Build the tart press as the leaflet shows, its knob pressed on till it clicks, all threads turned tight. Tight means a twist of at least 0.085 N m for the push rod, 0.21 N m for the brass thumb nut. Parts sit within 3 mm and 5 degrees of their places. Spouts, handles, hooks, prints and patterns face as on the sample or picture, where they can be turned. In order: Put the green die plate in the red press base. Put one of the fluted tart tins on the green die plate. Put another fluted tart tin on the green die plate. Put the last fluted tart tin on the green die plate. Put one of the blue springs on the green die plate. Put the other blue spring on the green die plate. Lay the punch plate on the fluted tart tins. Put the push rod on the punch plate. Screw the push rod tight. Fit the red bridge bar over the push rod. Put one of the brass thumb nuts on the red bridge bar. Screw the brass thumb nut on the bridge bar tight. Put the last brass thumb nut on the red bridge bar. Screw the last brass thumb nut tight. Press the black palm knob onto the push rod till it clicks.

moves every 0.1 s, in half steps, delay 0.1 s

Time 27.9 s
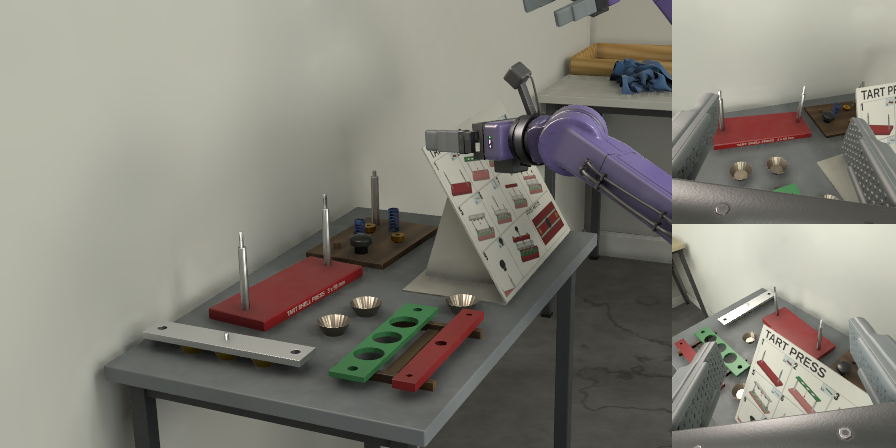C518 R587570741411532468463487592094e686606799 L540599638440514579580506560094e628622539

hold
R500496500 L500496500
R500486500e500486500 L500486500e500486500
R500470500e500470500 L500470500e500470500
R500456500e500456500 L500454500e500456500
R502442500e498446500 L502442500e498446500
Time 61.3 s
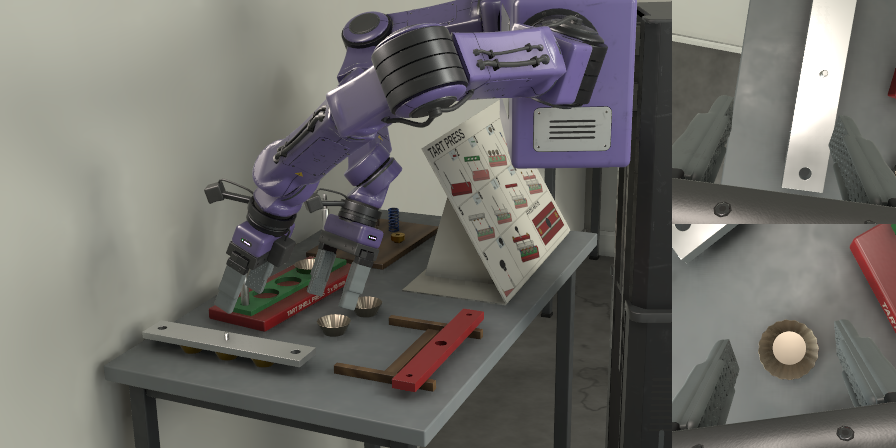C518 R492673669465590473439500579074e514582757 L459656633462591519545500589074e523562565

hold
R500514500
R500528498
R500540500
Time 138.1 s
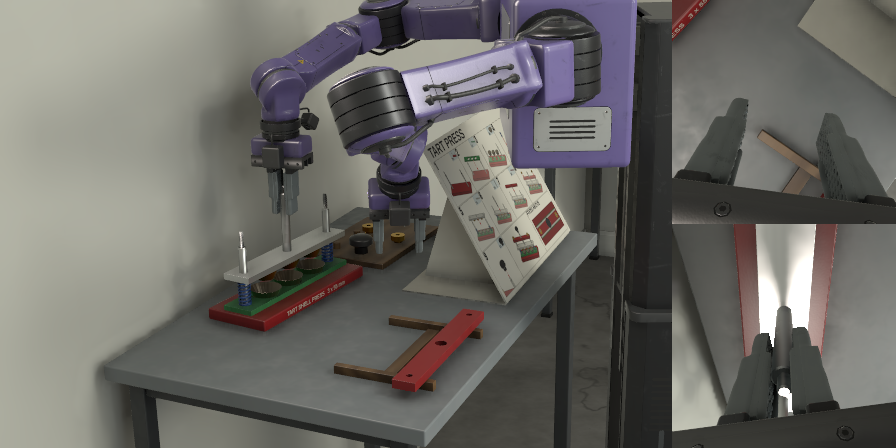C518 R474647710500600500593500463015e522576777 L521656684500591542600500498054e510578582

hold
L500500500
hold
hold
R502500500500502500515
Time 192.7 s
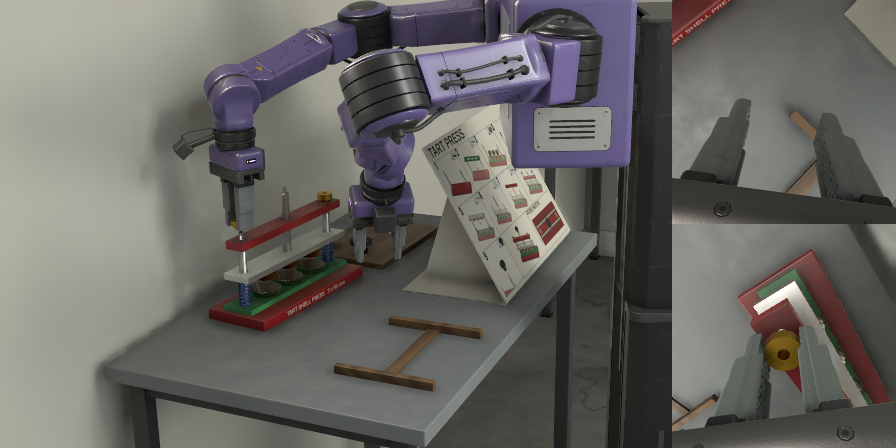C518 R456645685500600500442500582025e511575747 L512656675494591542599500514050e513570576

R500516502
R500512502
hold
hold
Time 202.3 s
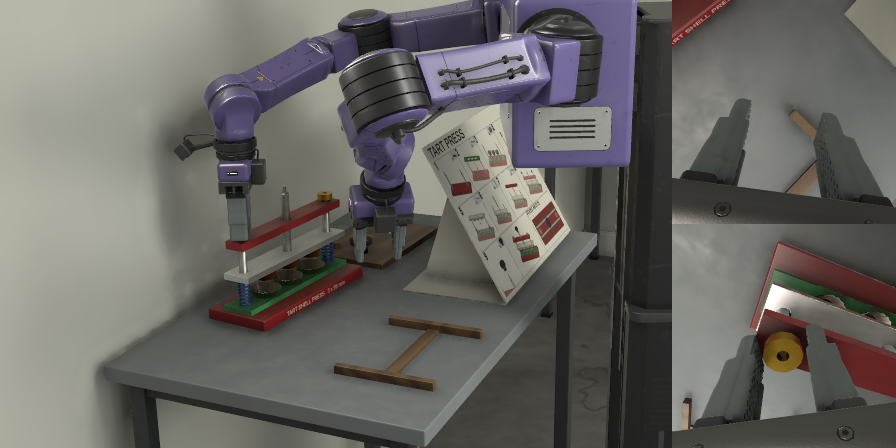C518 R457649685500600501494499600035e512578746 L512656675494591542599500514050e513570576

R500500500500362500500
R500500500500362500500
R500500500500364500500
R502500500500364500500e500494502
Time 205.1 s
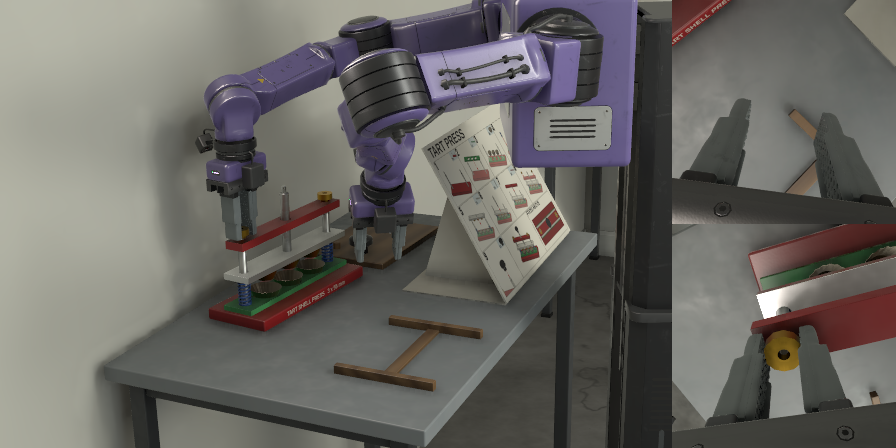C518 R457649685500600501569499572025e512582746 L512656675494591542599500514050e513570576

R500500502500638500500
R501500504500636500500
R501500504500636500500
R501500504500636500500
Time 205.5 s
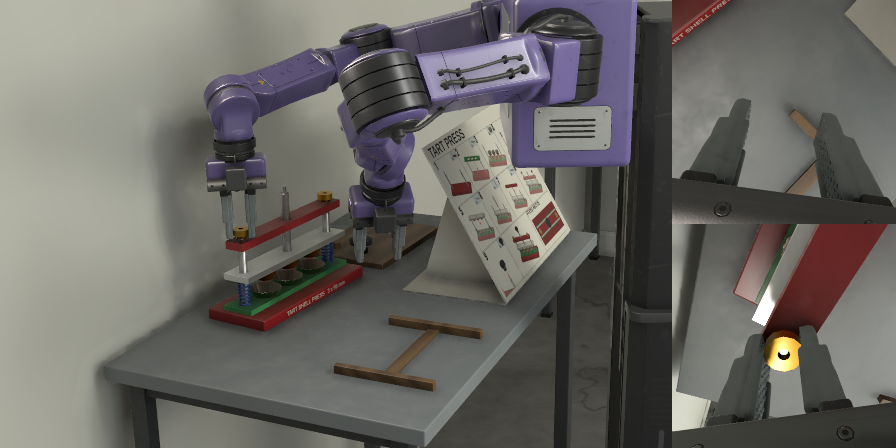C518 R457649684501600501600500498025e513585746 L512656675494591542599500514050e513570576

R501500504500638500500
R501500504500630498500
R503500504500592498500
R502500502500548500500
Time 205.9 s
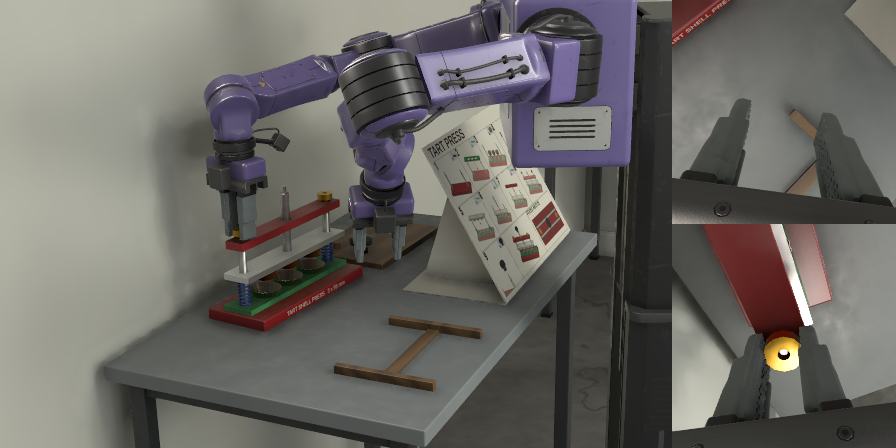C518 R457649684501600500567500426025e514589746 L512656675494591542599500514050e513570576

hold
hold
hold
R500500502500500500500
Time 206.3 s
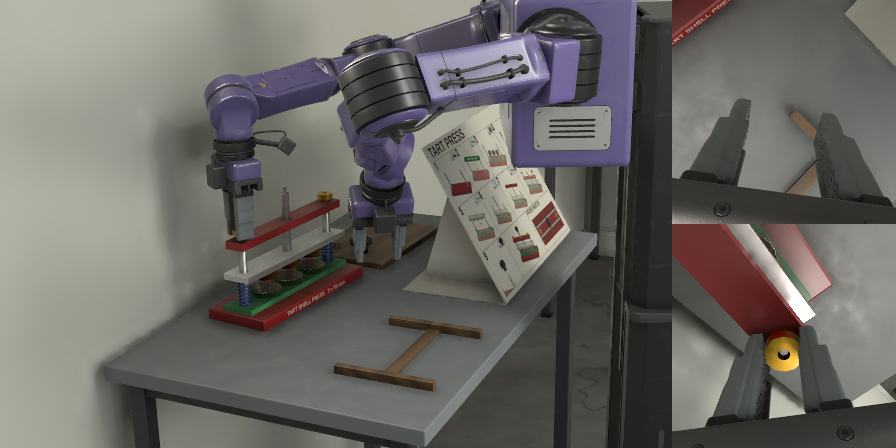C518 R457649684500600500549500413025e514590746 L512656675494591542599500514050e513570576

hold
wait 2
R502500502500452500510
R502500502500406500500
R502500502500372500500
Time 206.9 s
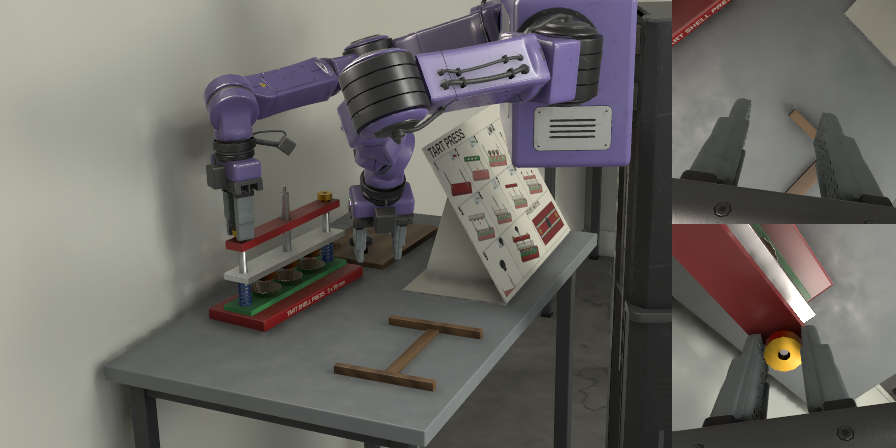C518 R457649685501600500554499416035e514590746 L512656675494591542599500514050e513570576

R502500500500364500500
R500500500500364500500
R500500500500364500500
R500498500500364500500
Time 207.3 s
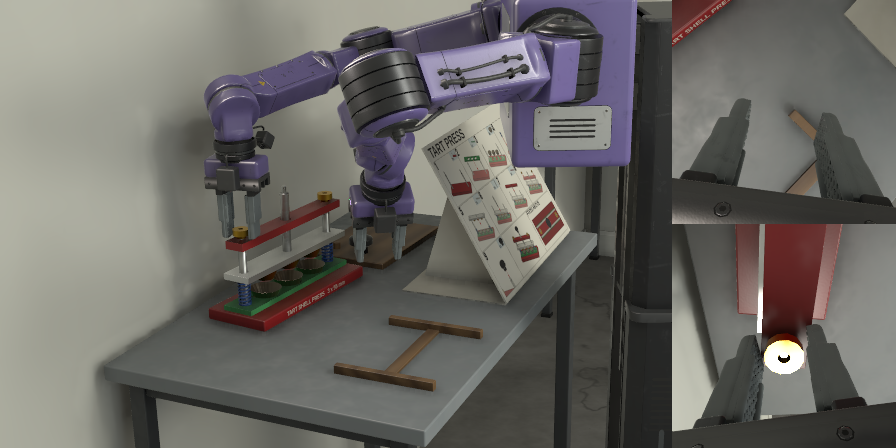C518 R457649685501600500598499478035e513586746 L512656675494591542599500514050e513570576

R500498500500364500500
R500498500500364500500
R500500500500364500500
R500500500500364500500
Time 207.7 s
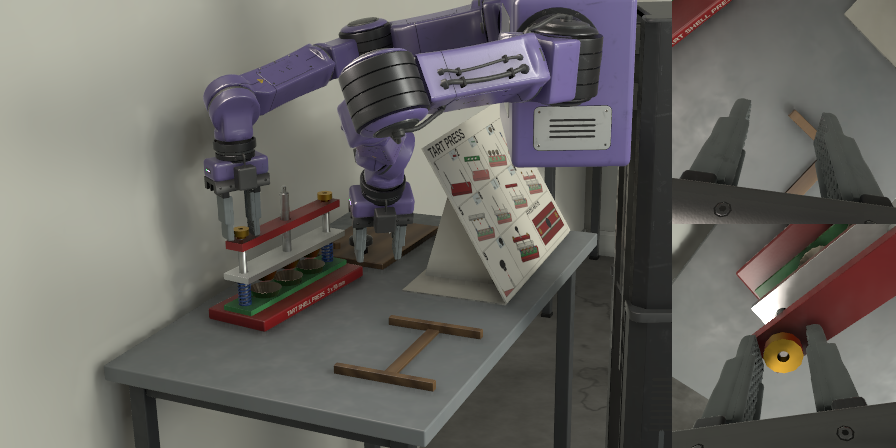C518 R457649685500600501582499557035e512582746 L512656675494591542599500514050e513570576

R500500500500364500500
R500498500498364500500
R500500500498364500500
R500500500500364500500
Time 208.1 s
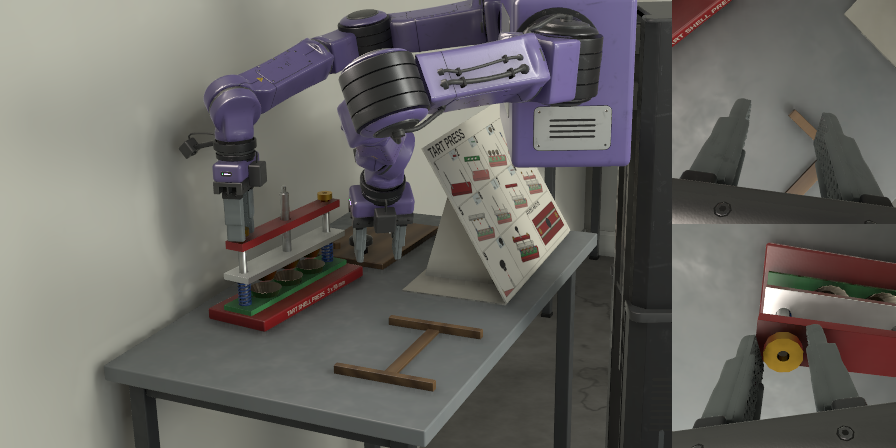C518 R457649685500600501525499597035e512579746 L512656675494591542599500514050e513570576

R500500500500364500500
R500500500500362500500
R500498500500362500500
R500500500498364500500
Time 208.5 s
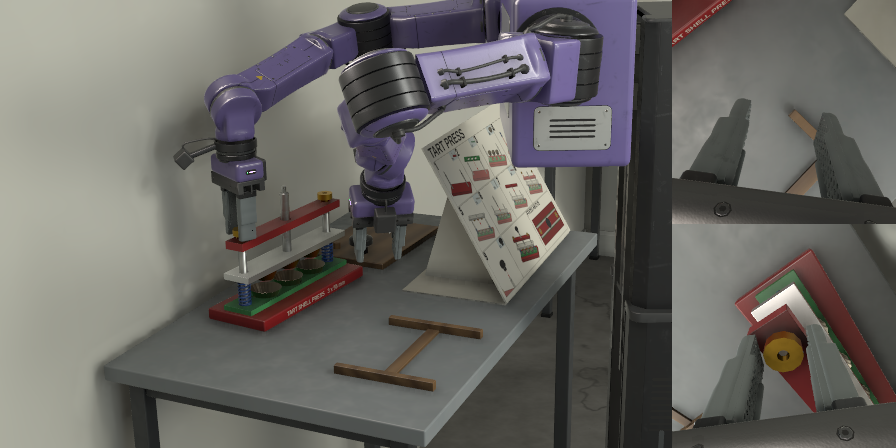C518 R457649685499600501446499584035e511576746 L512656675494591542599500514050e513570576

R500498500498364500500
R500500500498364500500
R502500500500364500500e500498500
R500500500500364500500
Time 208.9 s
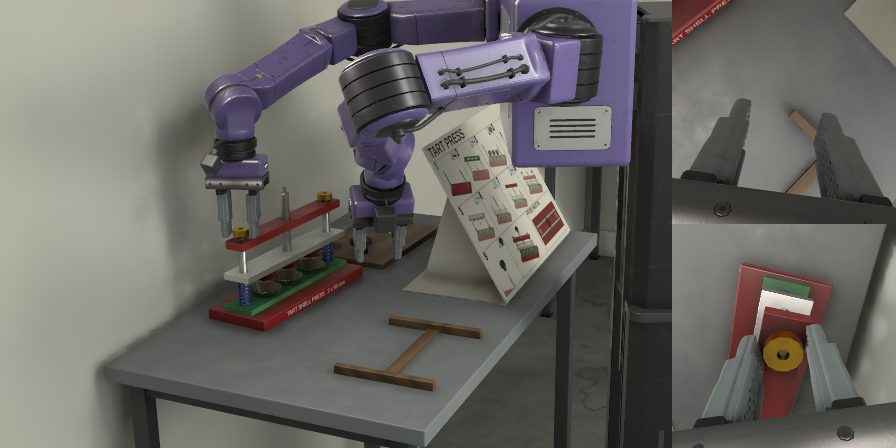C518 R457649685499600499400499507035e511573746 L512656675494591542599500514050e513570576

R500498500500370500465
R500498500500406500500
R500500500500456500500
R500500500500528500500
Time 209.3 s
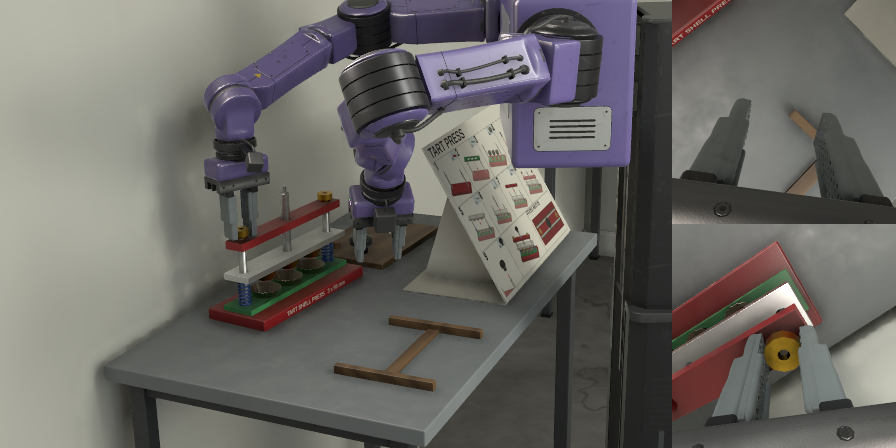C518 R457649685500600499422499437025e511573746 L512656675494591542599500514050e513570576

R500500500500586500500
R500500500500622500500
R500500500500634500500
R500500500500636500500
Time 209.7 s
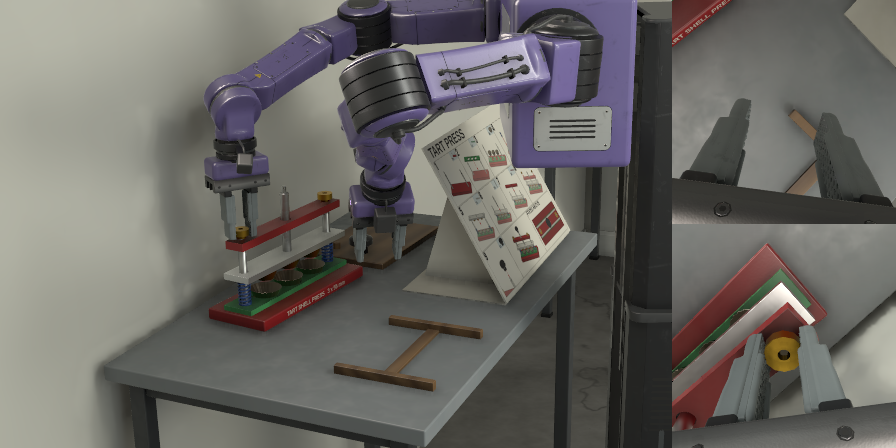C518 R457649685500600499406499467025e511573746 L512656675494591542599500514050e513570576

R500500500500636500500
R500500500500638500500
R500500500500638500500
R500500500500638500500
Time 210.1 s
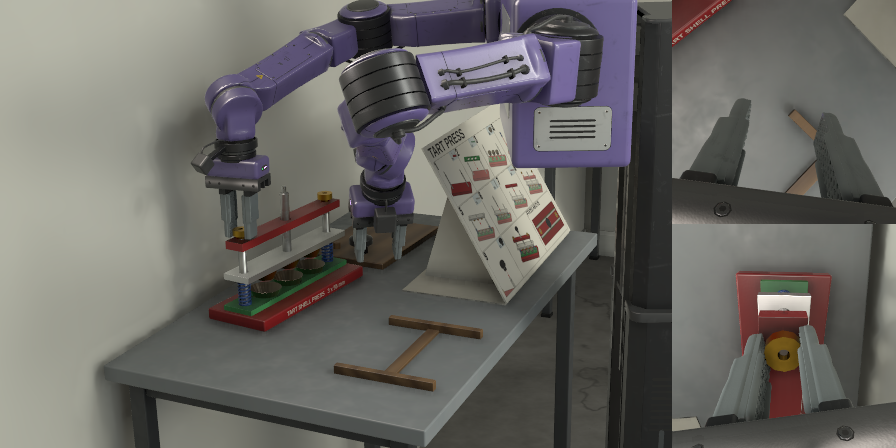C518 R457649685499600500407499537025e511575746 L512656675494591542599500514050e513570576

R500500502500636500500
R500500502500636498500
R500500502500636498500
R500500502500638498500e502522498
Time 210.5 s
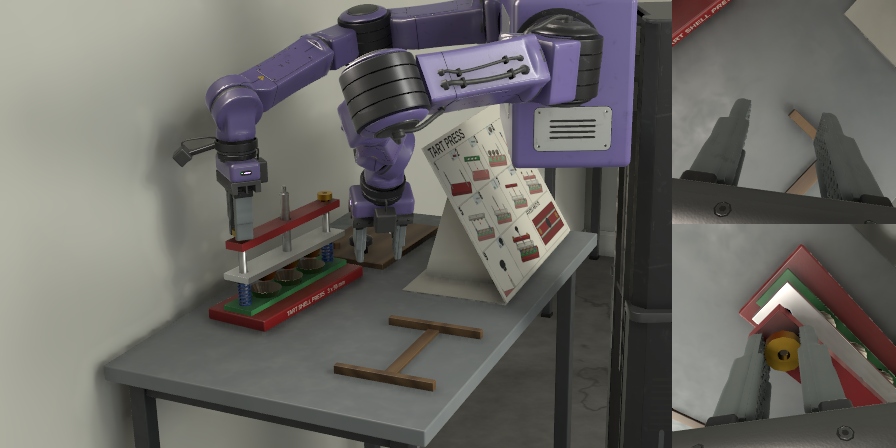C518 R457649685499600500474499596025e511577747 L512656675494591542599500514050e513570576

R500500502500638500500
R500500502500638500500
R500500502500638500500
R500500502500638500500
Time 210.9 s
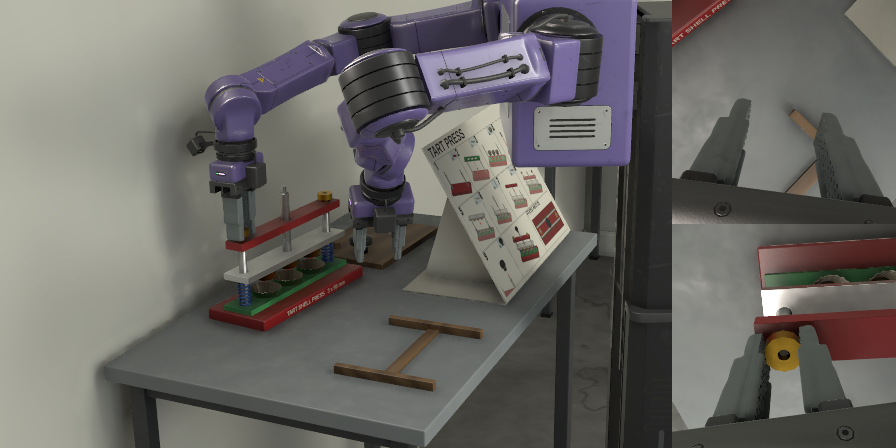C518 R457649685500600501553499585025e512581746 L512656675494591542599500514050e513570576

R500500502500636498500
R500500502500636498500
R500500502500636498500
R500500502500638498500
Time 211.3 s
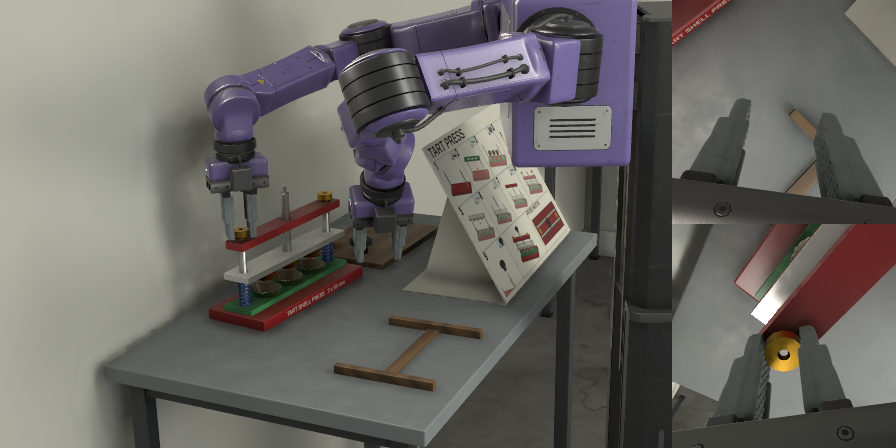C518 R457649684500600501598500518025e512584746 L512656675494591542599500514050e513570576

R500500502500638498500
R500500502500638498500
R502500502500630498500
R502500502500592498500
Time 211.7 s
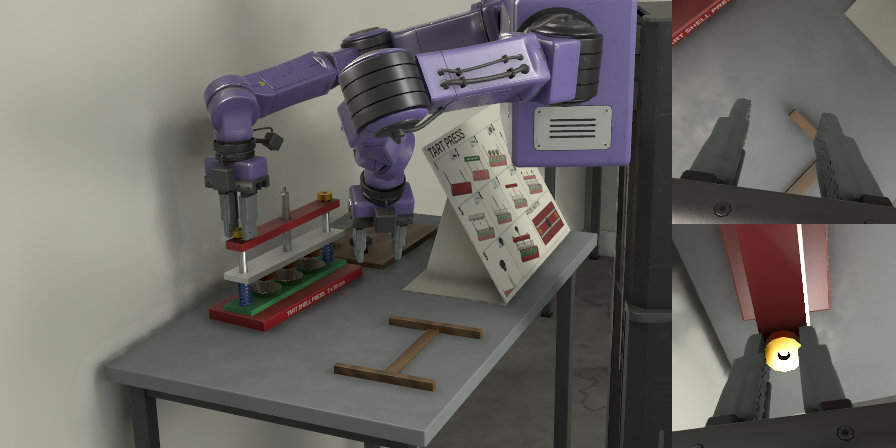C518 R457649684500600500580500440025e513587746 L512656675494591542599500514050e513570576

hold
hold
hold
hold
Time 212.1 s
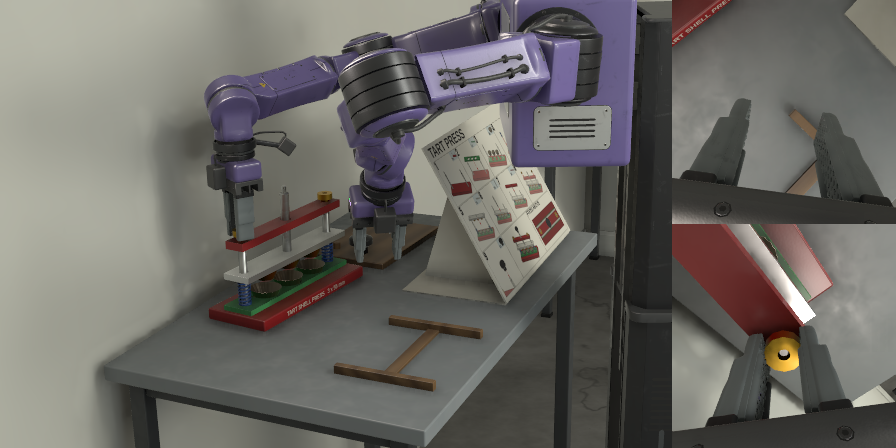C518 R457649684500600500550500413025e514589746 L512656675494591542599500514050e513570576

R502500502500454498510
R502500502500408498500
R500500502500374500500
R500498500500364500500e496484501
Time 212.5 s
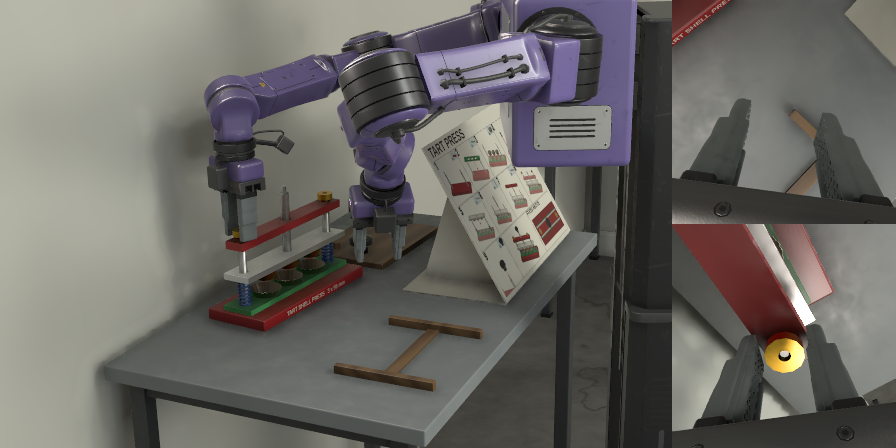C518 R457649685501600500567500426035e513588746 L512656675494591542599500514050e513570576

R500500500500364500500
R502500500500364500500
R502500500500364500500
R500500500500362500500
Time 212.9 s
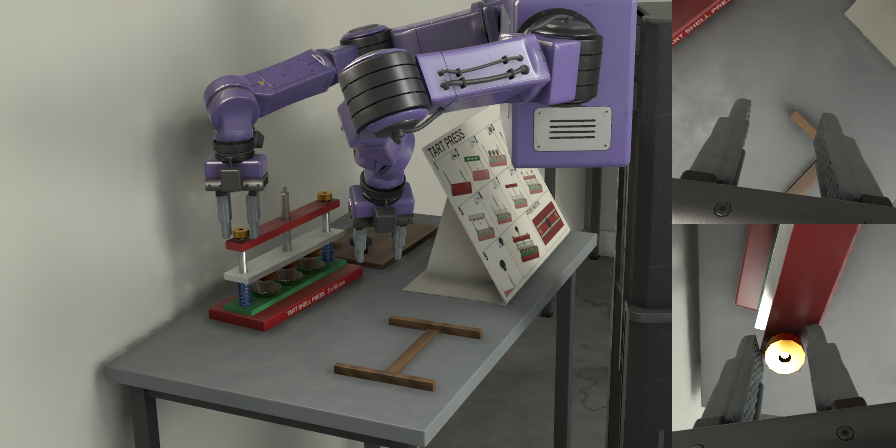C518 R457649685501600501600499498035e513585746 L512656675494591542599500514050e513570576

R500498500500362500500
R500498500500364500500
R500498500500364500500
R500500500500364500500
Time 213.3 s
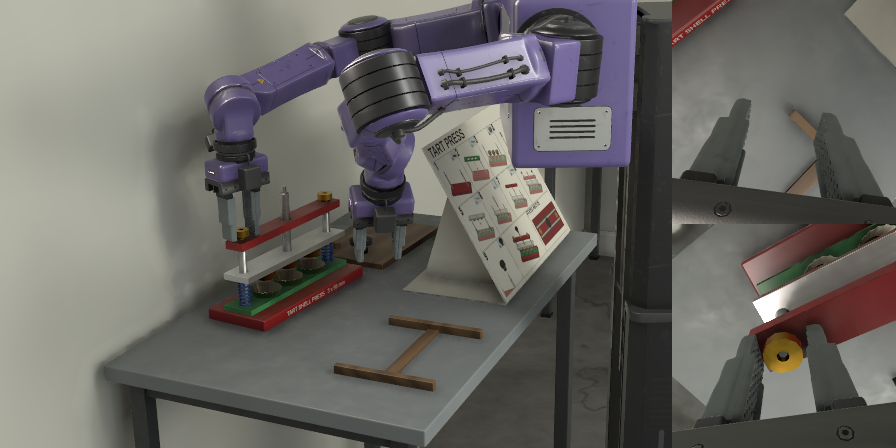C518 R457649685500600501576499565035e512581746 L512656675494591542599500514050e513570576

R500500500500364500500
R500500500500364500500
R500498500498364500500
R500500500500364500500
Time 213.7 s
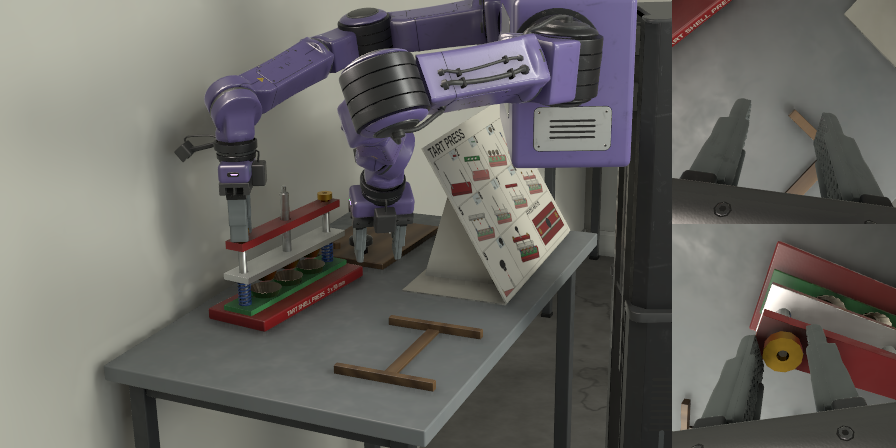C518 R457649685499600501494499600035e512578746 L512656675494591542599500514050e513570576

R500500500500364500500
R500500500500364500500
R500500500500364500500
R500498500500364500500
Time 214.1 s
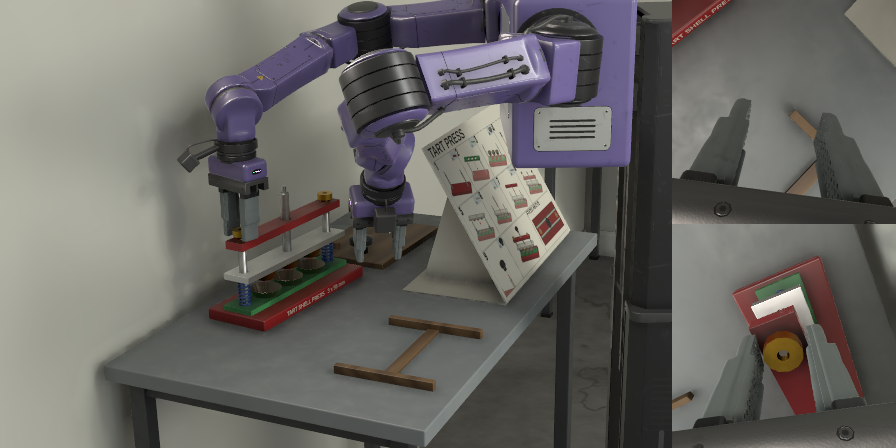C518 R457649685499600500423499564035e511575746 L512656675494591542599500514050e513570576

R500498500500364500500
R500500500500364500500
R500500500500364500500
R500500500500370500465
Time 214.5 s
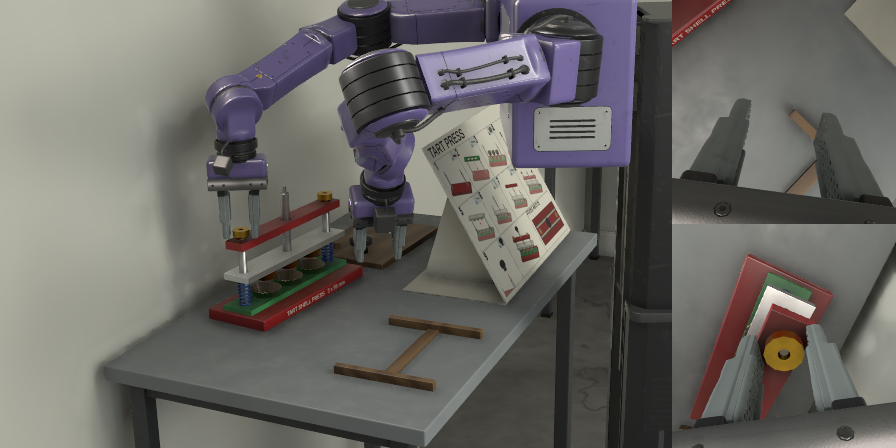C518 R457649685499600500401499487035e511573746 L512656675494591542599500514050e513570576

R502500500500406498500
R500500500500456500500
R502500500500528500500
R502500500500584500500e501514504
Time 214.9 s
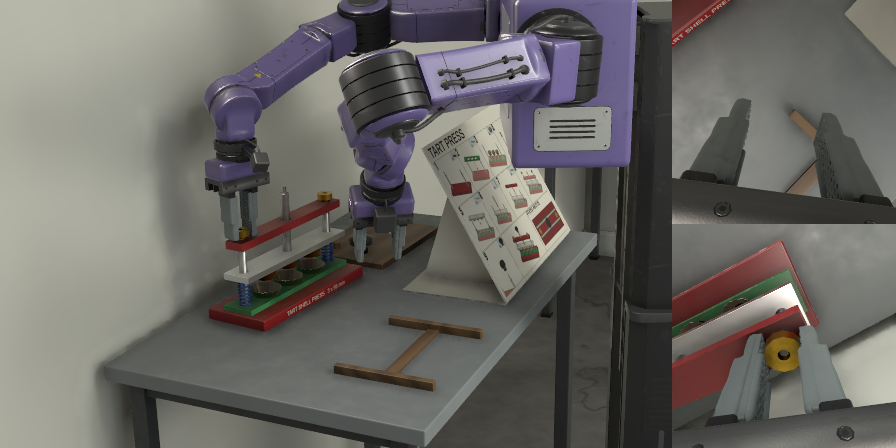C518 R457649685499600499426499433025e511572745 L512656675494591542599500514050e513570576

R500500500500622498500
R500500500500634498500
R500500500500636500500
R500500500500636500500
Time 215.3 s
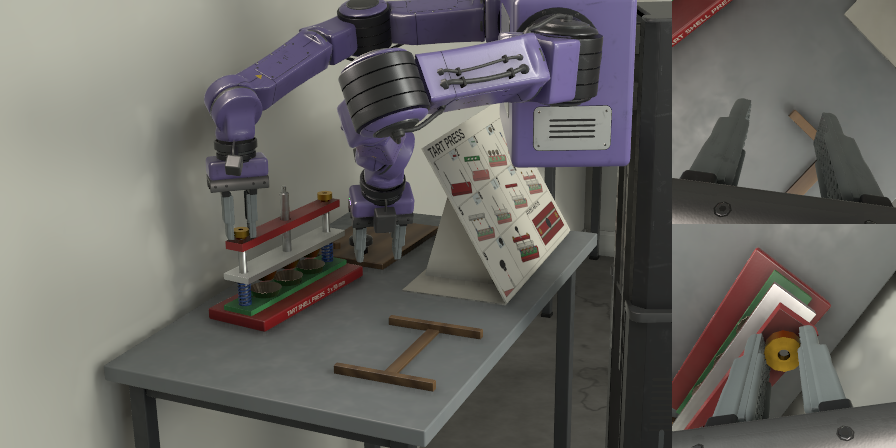C518 R457649685499600500401499487025e511574746 L512656675494591542599500514050e513570576

R500500500500638500500
R500500500500638500500
R500500500500638500500
R500500500500636500500
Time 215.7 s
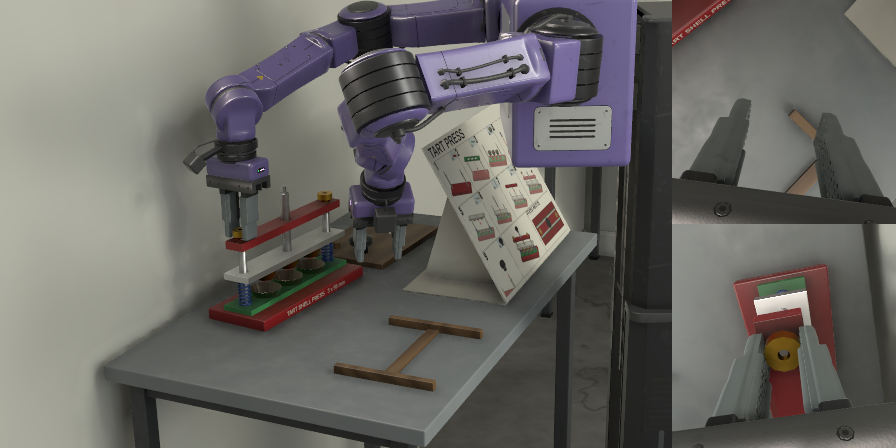C518 R457649685499600500417499555025e511576746 L512656675494591542599500514050e513570576

R500500502500636500500
R500500502500636500500
R500500502500638500500
R500500502500638500500
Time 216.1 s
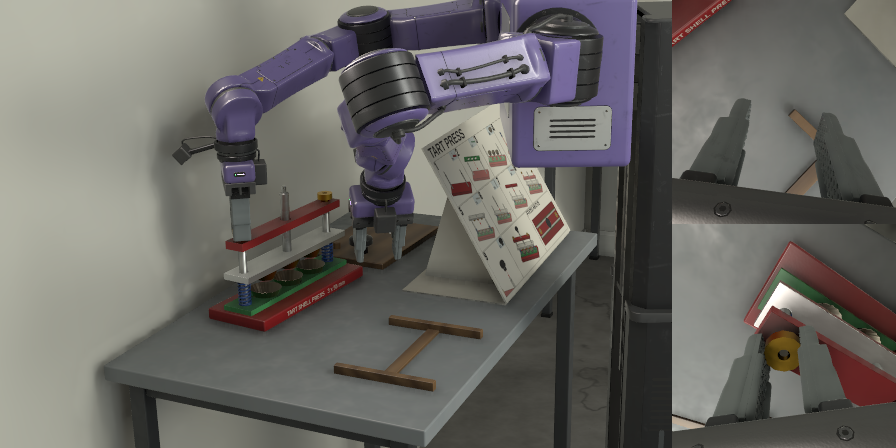C518 R457649685499600501484499599025e512578746 L512656675494591542599500514050e513570576

R500500502500638500500e504524501
R500500502500638500500
R500500502500638500500
R500500502500636500500
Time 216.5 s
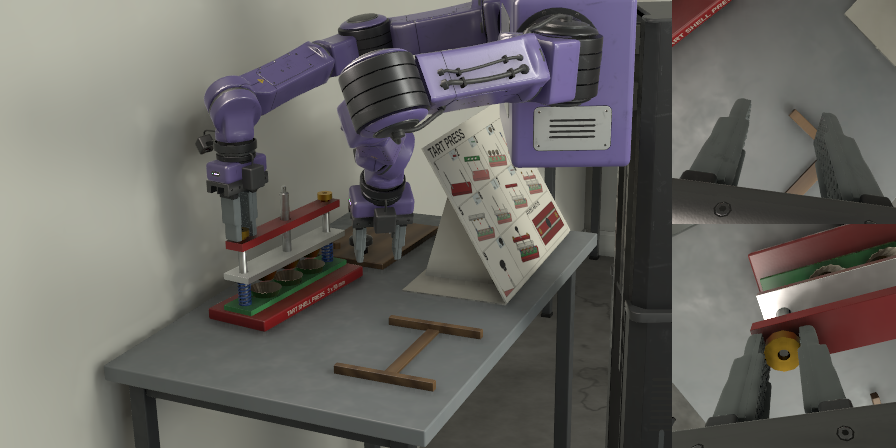C518 R457649685500600501570499572025e512581746 L512656675494591542599500514050e513570576

R500500502500636500500
R500500502500636500500
R500500502500638500500
R500500502500638500500
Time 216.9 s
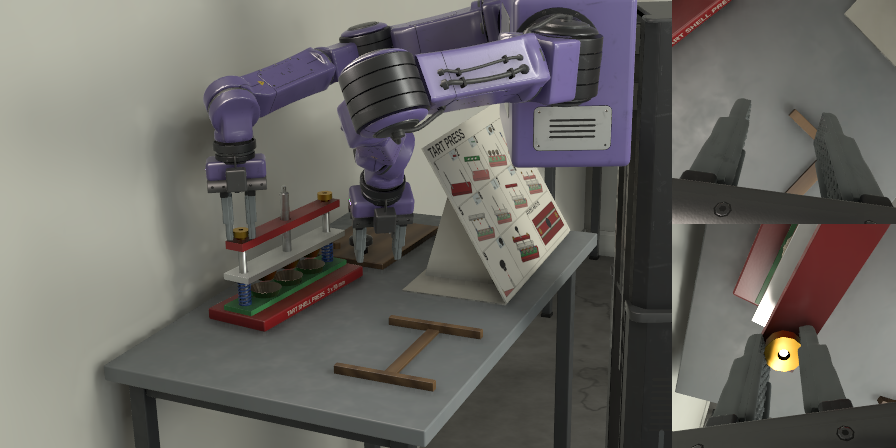C518 R457649684500600501600500498025e513585746 L512656675494591542599500514050e513570576

R500500502500638500500
R500500502500630500500
R502500502500590500500
R502500502500546500500
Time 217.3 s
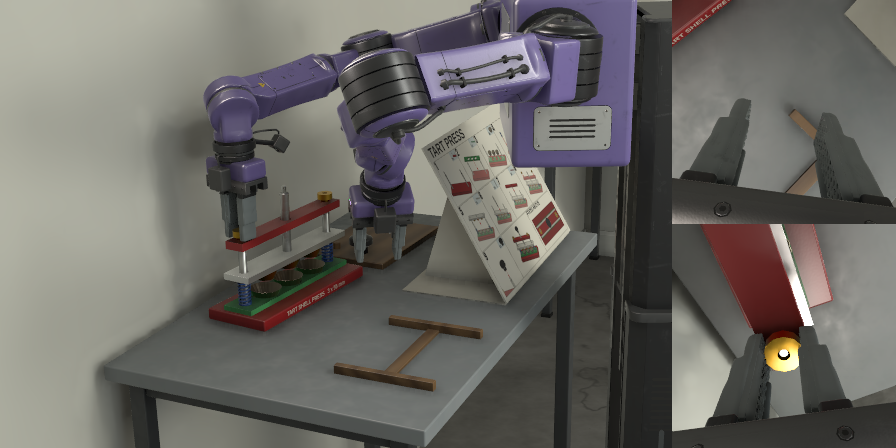C518 R457649684501600500567500425025e513588746 L512656675494591542599500514050e513570576

hold
hold
R502500502500500500500
hold
